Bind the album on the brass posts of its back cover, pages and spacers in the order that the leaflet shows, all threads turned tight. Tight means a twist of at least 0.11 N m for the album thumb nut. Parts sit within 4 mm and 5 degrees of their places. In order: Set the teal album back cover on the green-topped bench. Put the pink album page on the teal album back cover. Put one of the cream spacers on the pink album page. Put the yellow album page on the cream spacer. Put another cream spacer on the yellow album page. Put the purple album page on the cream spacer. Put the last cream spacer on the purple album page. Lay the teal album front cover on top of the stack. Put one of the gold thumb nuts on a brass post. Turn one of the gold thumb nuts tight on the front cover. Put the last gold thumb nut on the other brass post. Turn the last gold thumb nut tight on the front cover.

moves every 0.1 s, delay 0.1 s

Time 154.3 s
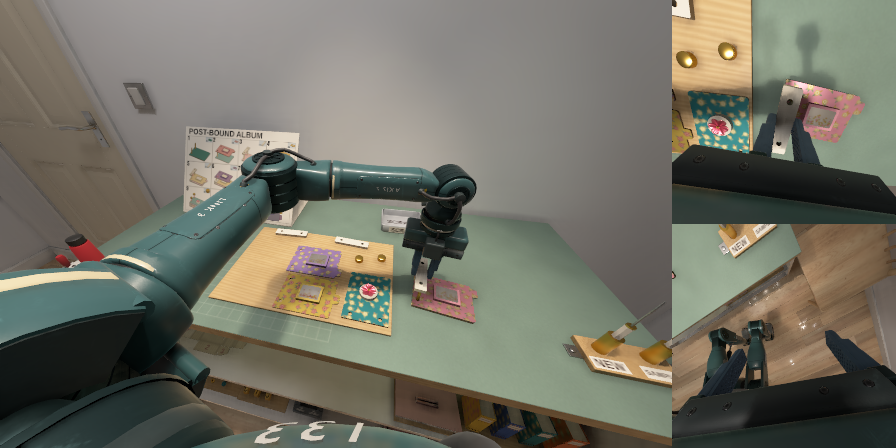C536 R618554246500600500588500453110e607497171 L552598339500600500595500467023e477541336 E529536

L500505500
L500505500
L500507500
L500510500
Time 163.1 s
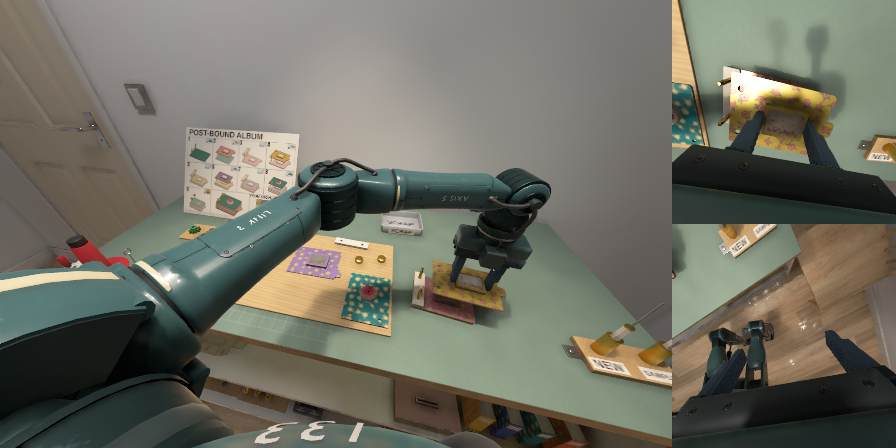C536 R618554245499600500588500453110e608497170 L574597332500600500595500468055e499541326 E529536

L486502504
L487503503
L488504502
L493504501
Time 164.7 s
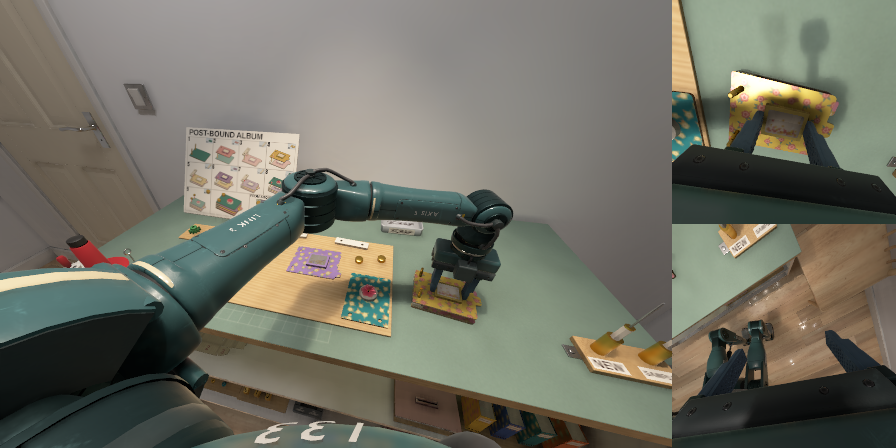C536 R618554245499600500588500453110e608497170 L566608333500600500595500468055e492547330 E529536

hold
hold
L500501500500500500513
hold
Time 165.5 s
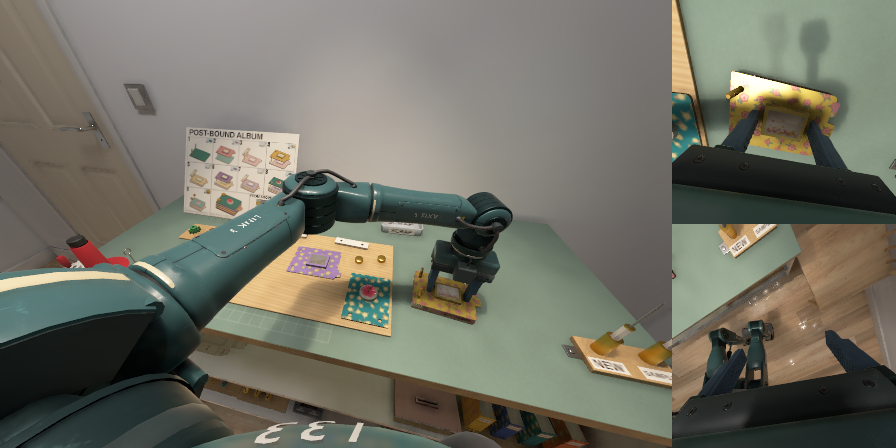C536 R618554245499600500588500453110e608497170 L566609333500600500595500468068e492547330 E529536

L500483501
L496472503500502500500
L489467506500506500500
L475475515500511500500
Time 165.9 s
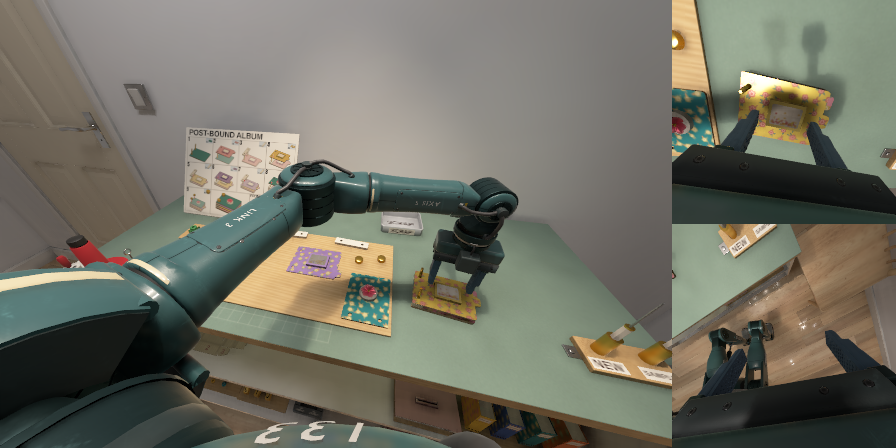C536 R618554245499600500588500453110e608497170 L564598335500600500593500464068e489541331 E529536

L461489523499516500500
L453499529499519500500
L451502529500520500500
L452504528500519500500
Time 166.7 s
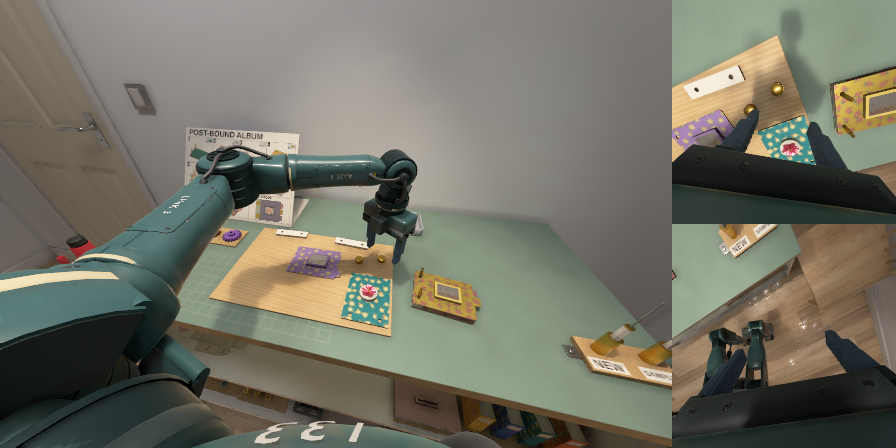C536 R618554245499600500588501453110e608497170 L526597357500600500562500422068e453541339 E529536

L452503529500520500500
L452503529500520500500
L452503529499519501500
L452503529500519500500
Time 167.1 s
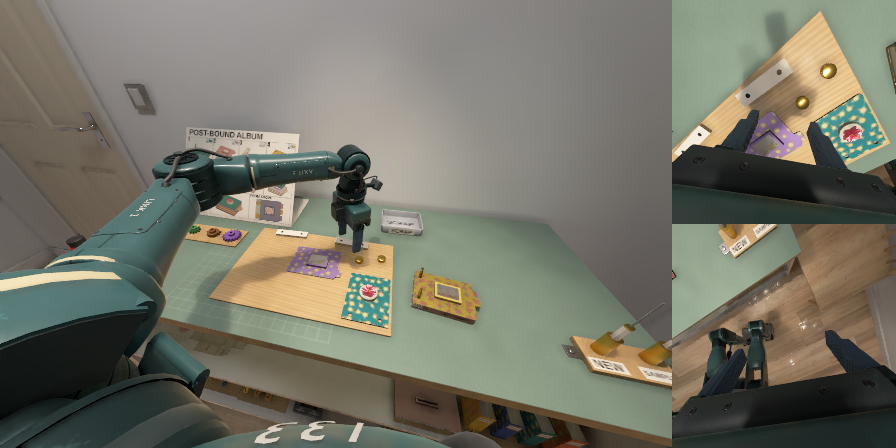C536 R618554245499600500588500453110e608497170 L505598369500600500538500407068e438543337 E529536

L452504529500520500500
L452503528500520500500e475498493
L453503528500519500500
L454503528500519500500
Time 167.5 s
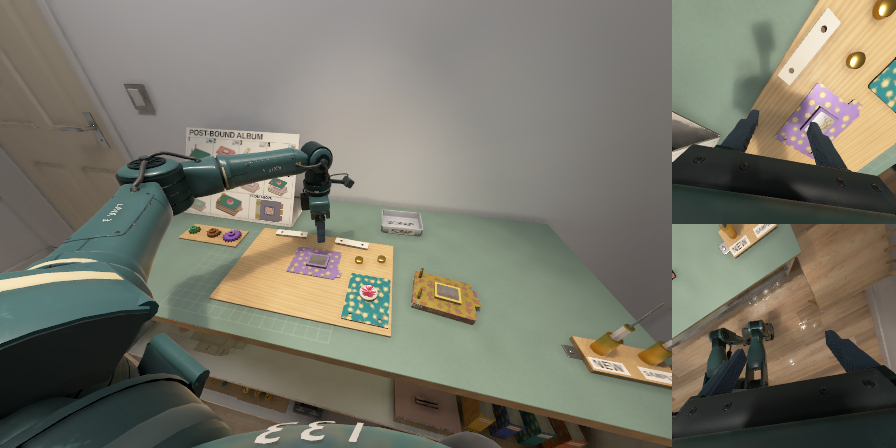C536 R618554245500600500588500453110e608497170 L485600381501600500510500401068e427543334 E529536

L455504527500518501500
L463502523500515501500
L472501517500511500500
L483501510500507500500
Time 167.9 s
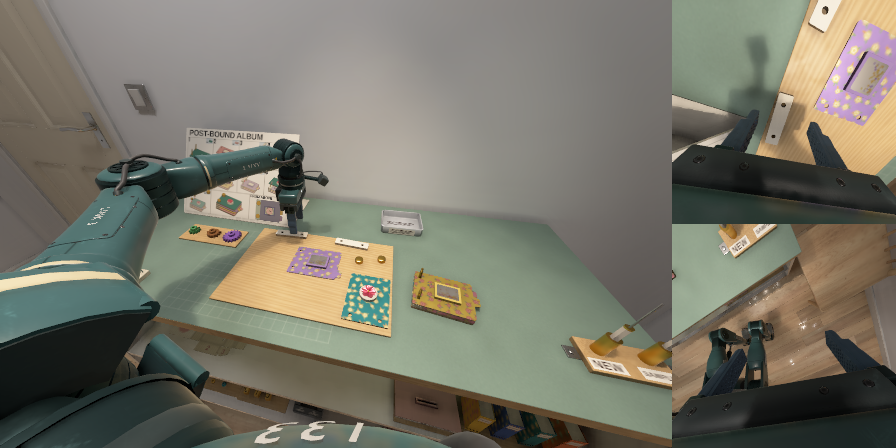C536 R618555245499600500588500453110e608497170 L469601390500600499488499401068e423544332 E529536

L491501505501504500500
hold
hold
hold
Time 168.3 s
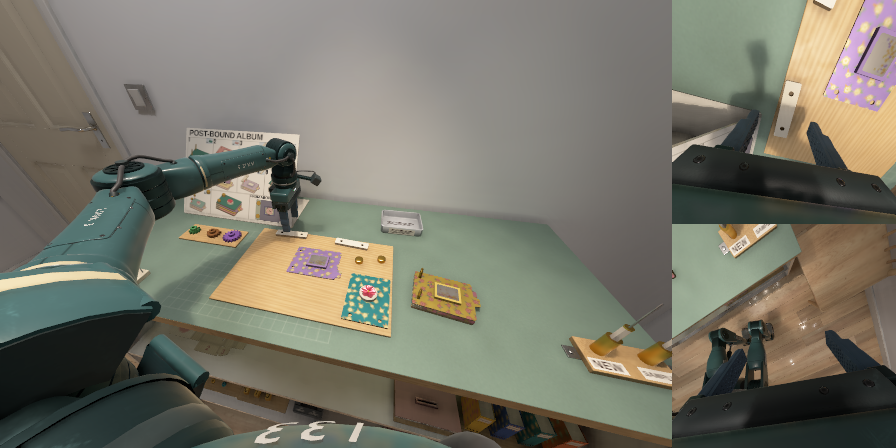C536 R618555245499600500588500453110e608497170 L467601391500600500485500401068e422544331 E529536

L500504500500500500472
L499508499
L498511499
L498513498
L499514499
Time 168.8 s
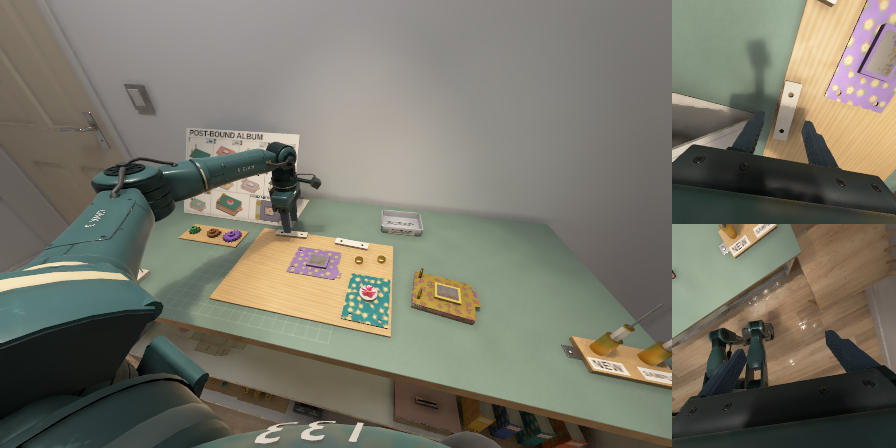C536 R618555245499600500588500453110e608497170 L466605391500600500485500401043e421545331 E529536

L500514499500501500500
L500512500
L500510500
L500506500
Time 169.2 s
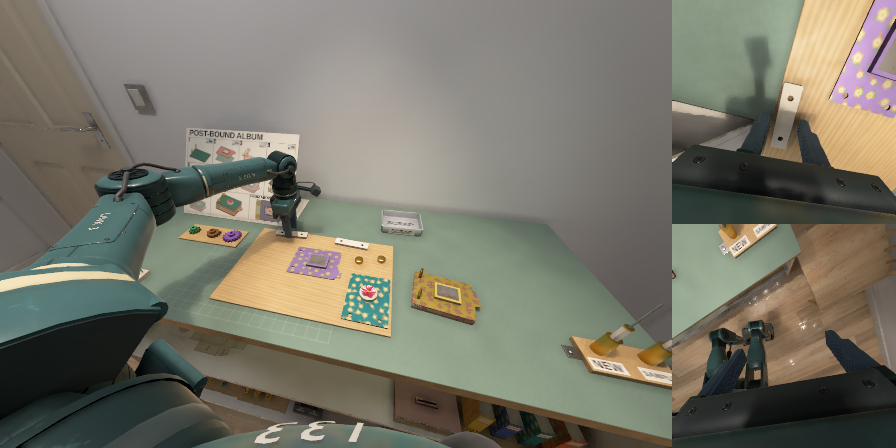C536 R618555245499600500588500453110e608497170 L466610391500600500484500401040e422547331 E529536

L500503500
L500501500
hold
hold
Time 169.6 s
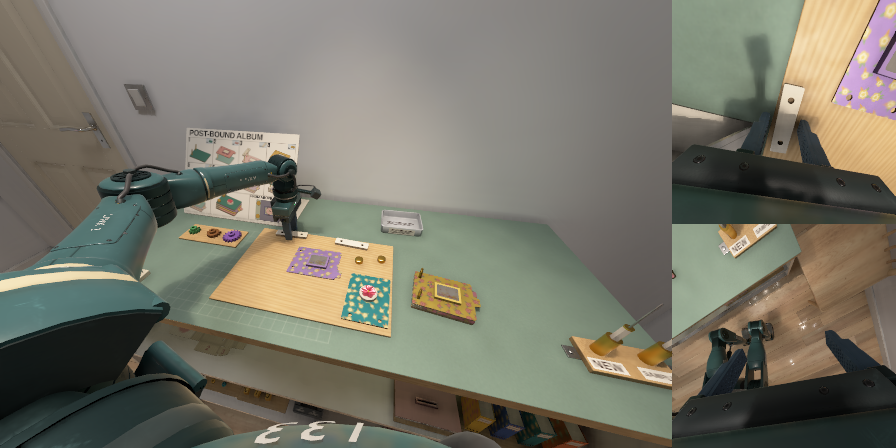C536 R618555245500600500588500453110e608497171 L466612391500600500484500401040e422547331 E529536

hold
L500500500500500500460
hold
hold
hold
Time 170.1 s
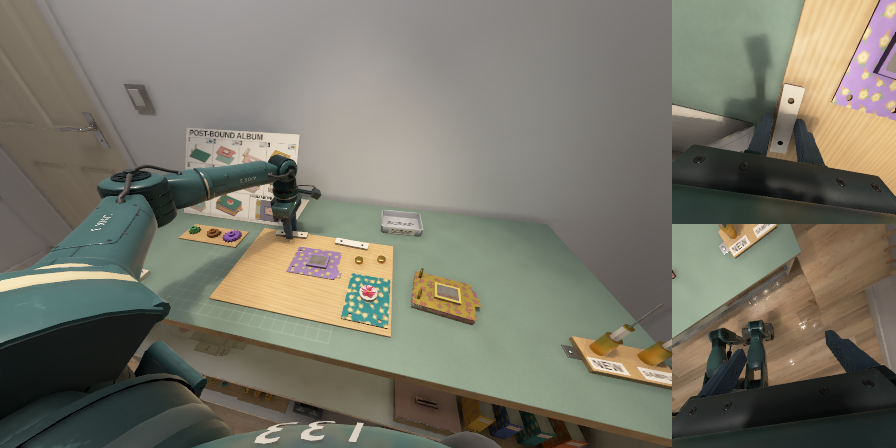C536 R618555245499600500588500453110e608497170 L466612391500600500484500401023e422547331 E529536

hold
hold
L500495500
L500487500
L504478498500498500500
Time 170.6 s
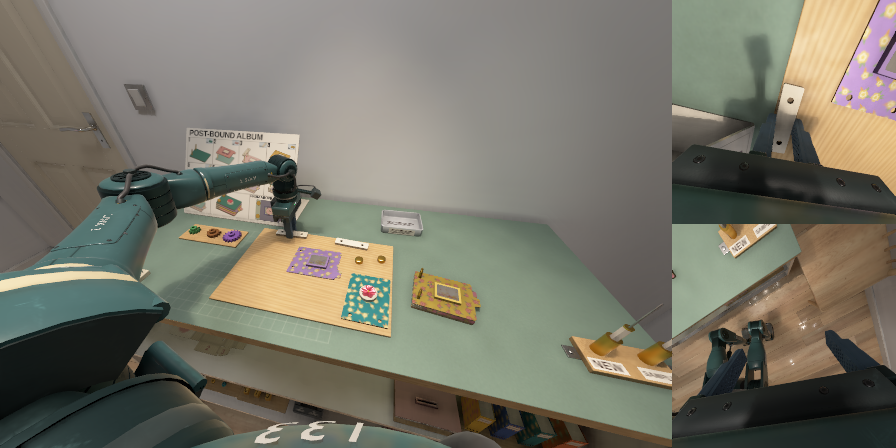C536 R618555245499600500588500453110e608497170 L466611391500600500484500401023e422547331 E529536

L510470493500495500500
L521471485500488500500
Re499500500 L535481475500480500500e507491503
L544493469499474501500e513495506
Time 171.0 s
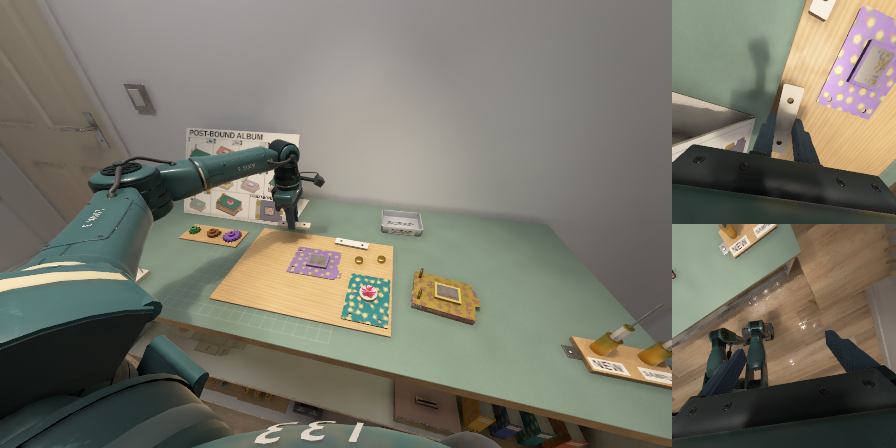C536 R618555245500600500588500453110e608497170 L472599386500600501497501400023e422543331 E529536

L547498467499472500500e516498507
L548500467500472500500e518499507
L548500467500472500500e522499508
L548500467500472500500e525499508
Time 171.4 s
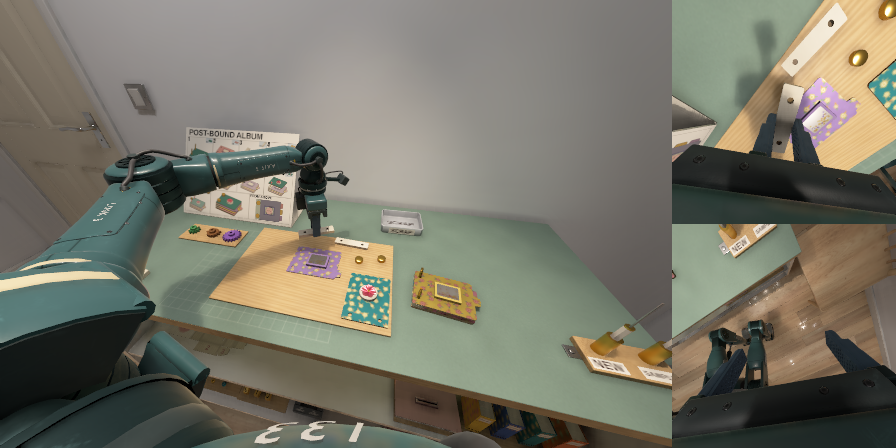C536 R618554245500600500588500453110e607497171 L492598373500600500535500406023e430542335 E529536

L547500467500472500500e528499508
L547500467500472500500
L548500467500471499500
L547500467500472499500
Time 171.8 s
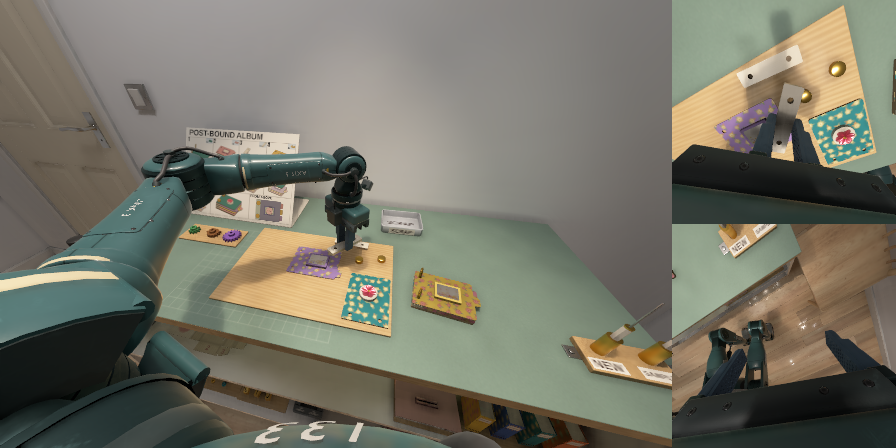C536 R618554245500600500588500453110e607497171 L513598359499600500569500428023e443542338 E529536

L546500468500473500500
L540500472500476500500
L532500478500480500500
L522500485500486500500
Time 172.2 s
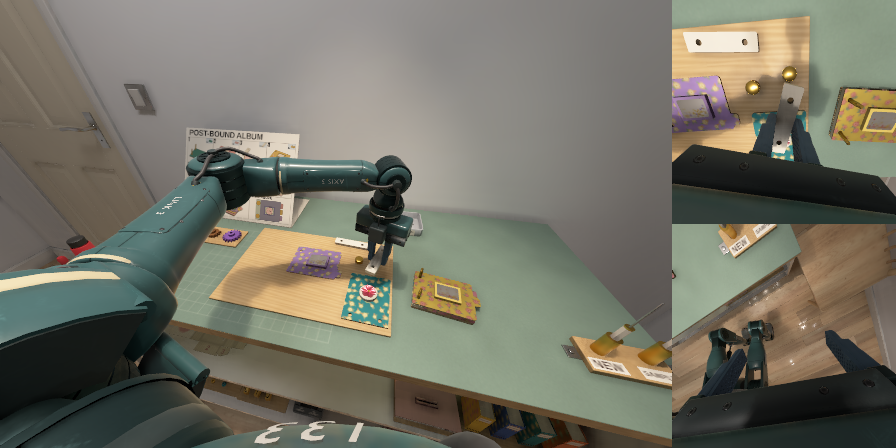C536 R618555245500600500588500453110e607497171 L529598348500600500589500454023e455542339 E529536

L512500491500492500500
L505500496
hold
hold
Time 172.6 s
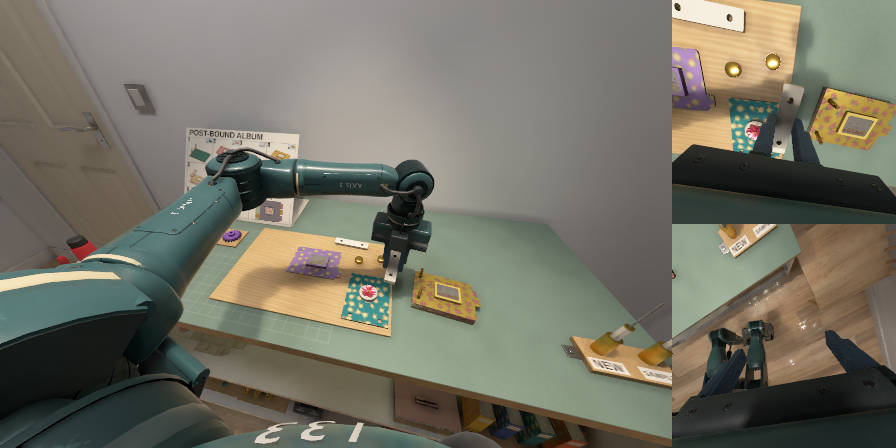C536 R618555245500600500588500453110e607497171 L535598344500600500595500467023e461542339 E529536

hold
L500500500
L501500500
L505500498
L509500497
L514500495
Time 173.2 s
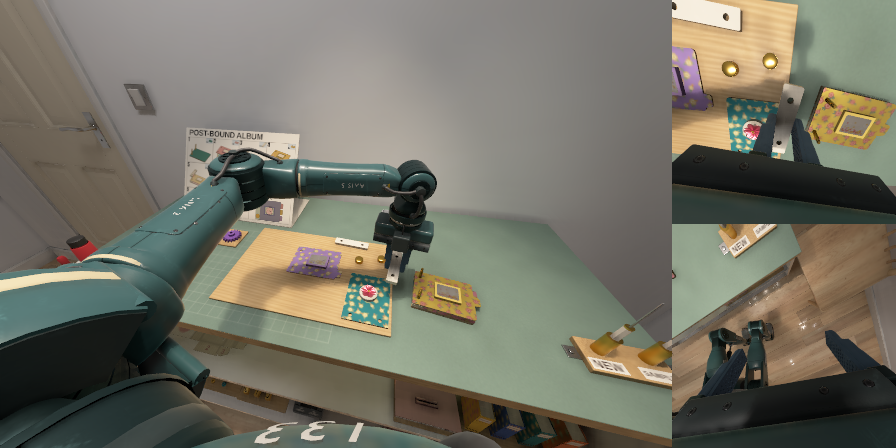C536 R618555245500600500588500453110e607497171 L537598343500600500594500467023e463542339 E529536

L516501494
L518501493500499499500
L518502494
L518502494
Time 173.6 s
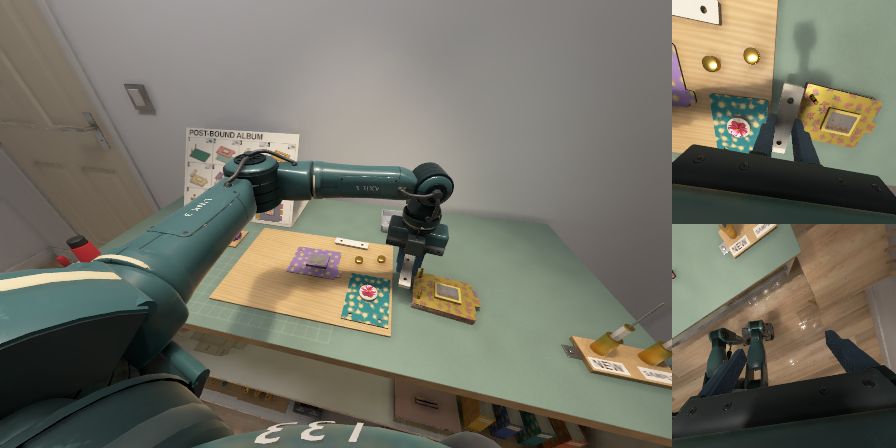C536 R618555245500600500588500453110e607497171 L545599341500600500595500468023e470543338 E529536

L517502494
L515502495
L512502495
L507503497
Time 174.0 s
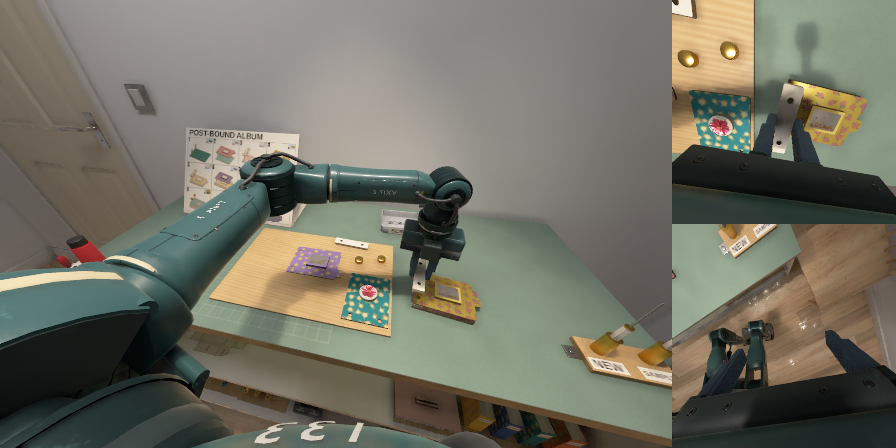C536 R618555245500600500588500453110e607497171 L551600338500600500595500468023e476543336 E529536

L502504499
L500504500
L500505500
L500506500
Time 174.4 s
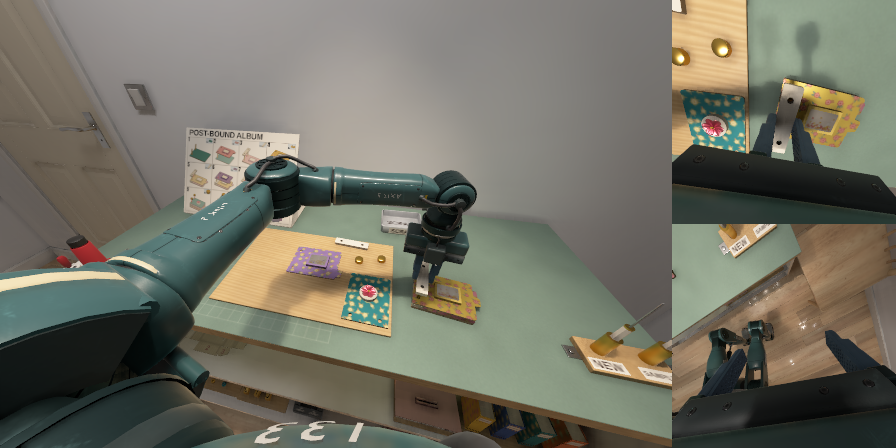C536 R618555245500600500588500453110e607497170 L552601338500600500595500468023e477544336 E529536

L500507500
L500510500
L500512500
L500512500
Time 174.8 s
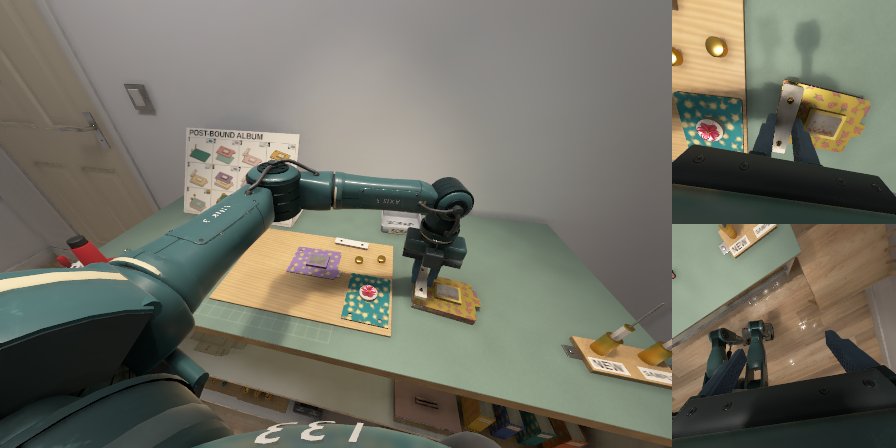C536 R618555245500600500588500453110e607497171 L552605338500600500595500468023e477546336 E529536

L500510500e500500500
L500508500e500499500
L500505500e500500500
Le499501500
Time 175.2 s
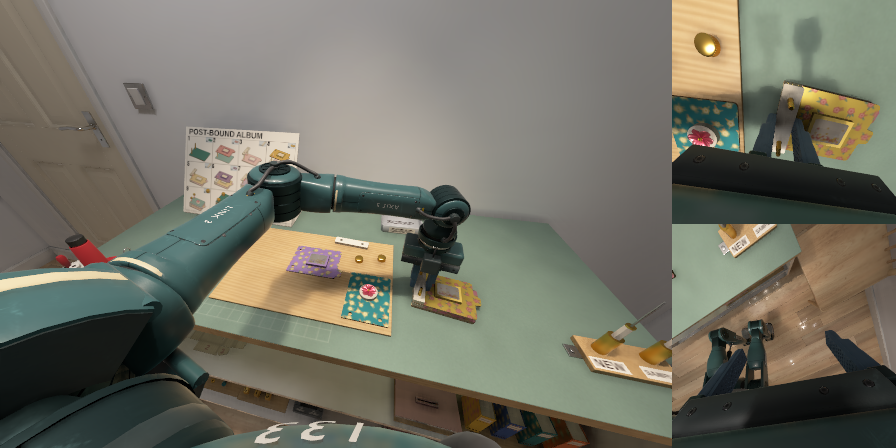C536 R618554245499600500588500453110e607497171 L552608338501600500595500468023e477546336 E529536

hold
hold
L500501500500500501513
hold
hold
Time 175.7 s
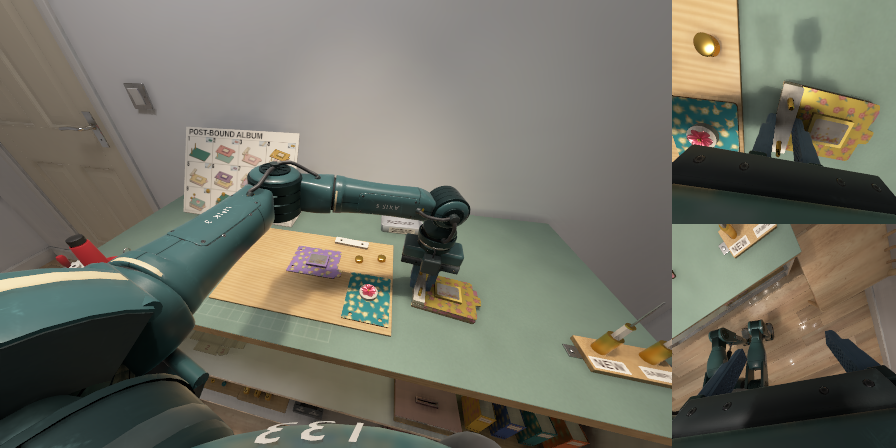C536 R618554246500600500588500453110e607497171 L552608338500600500595500468031e477546336 E529536

hold
L499496500
L500488500
L498477501
